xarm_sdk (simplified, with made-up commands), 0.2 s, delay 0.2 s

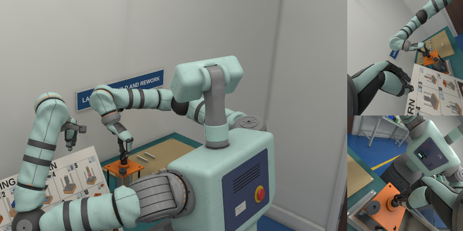R 441 -36 198, 0 0 -100, -100 8 0, 0, tips 14 33 105, 21 41 105, 6 40 105. L 425 200 324, 10 -14 -98, -58 80 -17, 9, tips 13 -29 105, 18 -50 105, 4 -50 106. Base. Camera -573 1013 957, 57 -73 -39, -78 -63 5
right.set_servo_cartesian([440.5, -36.3, 197.5, -179.9, 0.0, -94.4])
right.set_gripper_position(0)
right.move_thumb(13.6, 33.5, 104.8)
right.move_index(21.1, 41.2, 105.3)
right.move_middle(6.0, 40.2, 105.0)
left.set_servo_cartesian([424.9, 199.7, 323.9, -170.1, 0.1, -144.1])
left.set_gripper_position(90)
left.move_thumb(12.9, -29.0, 104.8)
left.move_index(17.7, -50.3, 105.5)
left.move_middle(3.5, -49.9, 105.6)
base.move(0.0, 0.0, 0.0)

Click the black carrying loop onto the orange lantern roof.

right.set_servo_cartesian([442.0, -36.7, 196.2, -179.9, 0.0, -94.4])
right.set_gripper_position(179)
right.move_thumb(12.9, 21.7, 104.7)
right.move_index(20.3, 57.5, 105.0)
right.move_middle(5.8, 54.5, 104.9)
left.set_servo_cartesian([425.6, 200.0, 323.5, -170.2, 0.1, -144.1])
left.set_gripper_position(88)
left.move_index(17.7, -50.4, 104.9)
left.move_middle(3.6, -49.8, 105.6)
base.move(0.1, 0.1, 0.0)
